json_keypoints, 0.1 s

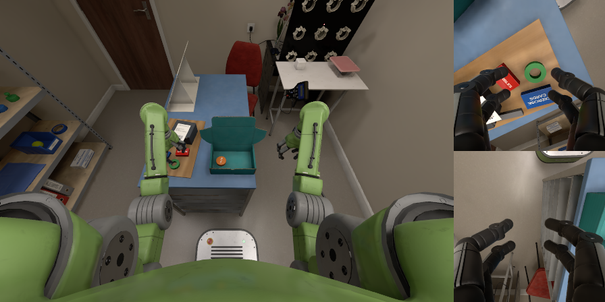R 474 -287 971, 0 0 -100, 0 100 0, 43, tips 18 -30 146, 18 30 146, -18 30 146, -18 -30 146. L 478 251 961, 0 2 -100, -80 60 1, 59, tips 19 37 147, 18 -38 147, -18 -37 146, -18 37 146. Base. Head 0 57. Camera 103 0 1575, 54 0 -84, 0 -100 0
{"right": {"points": [473.8, -286.9, 1090.8, 473.8, -318.6, 970.8, 473.5, -255.2, 970.8], "thumb": [18.5, -29.9, 146.5], "index": [18.4, 29.5, 145.9], "middle": [-18.4, 29.7, 146.2], "ring": [-18.4, -29.9, 146.3]}, "left": {"points": [477.5, 248.3, 1080.6, 446.0, 274.6, 961.1, 509.0, 226.9, 960.2], "thumb": [19.0, 37.4, 146.7], "index": [18.4, -37.6, 146.9], "middle": [-18.4, -36.7, 146.2], "ring": [-18.4, 37.1, 146.2]}, "base": [0.0, 0.0, 0.000], "head": [0.002, 0.998]}

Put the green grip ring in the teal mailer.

{"right": {"points": [473.7, -286.8, 1090.8, 473.8, -318.6, 970.8, 473.5, -255.3, 970.7], "thumb": [18.5, -29.2, 146.3], "index": [18.4, 29.4, 146.0], "middle": [-18.4, 29.4, 146.5], "ring": [-18.4, -30.1, 146.3]}, "left": {"points": [478.7, 266.9, 1080.9, 452.1, 297.6, 961.2, 506.2, 239.2, 960.7], "thumb": [18.9, 37.6, 146.7], "index": [18.4, -38.3, 146.9], "middle": [-18.4, -36.4, 146.2], "ring": [-18.4, 37.8, 146.2]}, "base": [0.0, 0.1, 0.000]}
